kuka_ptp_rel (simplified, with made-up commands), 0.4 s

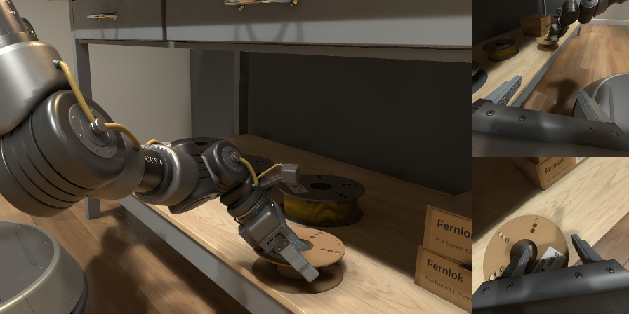R joints 13 34 -44 88 18 -61 -118, 545 -394 47, 58 -35 -74, -51 -86 1, 82. L joints 49 43 -132 114 40 -9 -158, 338 92 137, 40 -83 -38, -91 -33 -25, 110. Torso joints 362. Camera 60 -935 404, 53 81 -25, 84 -54 0

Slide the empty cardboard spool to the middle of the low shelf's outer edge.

R: PTP_REL {A1 -0.24, A2 0.99, A3 -0.22, A4 3.01, A5 0.58, A6 -2.25, A7 -0.26}
